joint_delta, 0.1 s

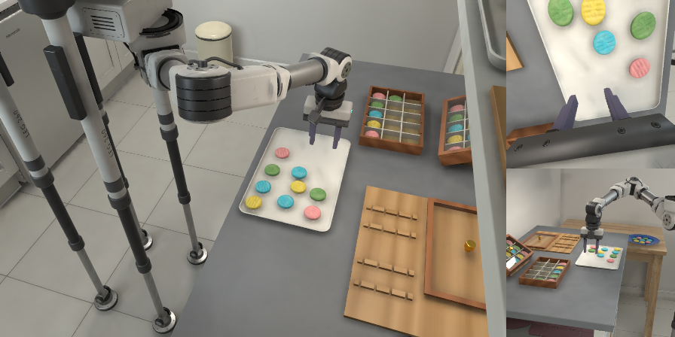R joints 53 109 -96 122 -77 75 155, 647 54 62, 1 0 -100, -100 -1 -1, 49. Torso joints 637. Base. Camera 738 -783 758, -24 68 -69, 95 31 -2

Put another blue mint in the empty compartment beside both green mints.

R597502508555493496460500
